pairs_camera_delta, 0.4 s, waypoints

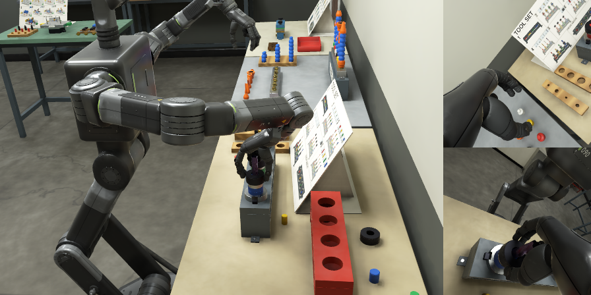R 91 73 1280, 6 89 45, -91 -14 39, 48, tips 15 16 125, 24 80 125, 7 79 126, -10 40 66, -21 39 59. L 84 -382 1783, 6 88 46, -88 -17 44, 57, tips 15 -11 124, 24 -83 126, 6 -83 125, -10 -40 66, -22 -40 59. Base. Camera 832, -7 -88 -46

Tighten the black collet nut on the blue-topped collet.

R: position x=+0 y=+1 z=-1 rotation rx=+2.7 ry=+43.6 rz=+21.8 grip=-21 thumb thumb_x=+3 thumb_y=+31 thumb_z=-9 index index_x=-1 index_y=-17 index_z=-2 middle middle_x=-1 middle_y=-16 middle_z=-5 ring ring_x=+0 ring_y=+0 ring_z=-4 little little_x=+1 little_y=+0 little_z=-3 | L: position x=-1 y=+0 z=-1 grip=+1 thumb thumb_x=+0 thumb_y=+1 thumb_z=+0 index index_x=+0 index_y=-1 index_z=+0 ring ring_x=+0 ring_y=+0 ring_z=+0 little little_x=+0 little_y=+0 little_z=+0 | base forward=+0 left=+0 turn_left=+0.0
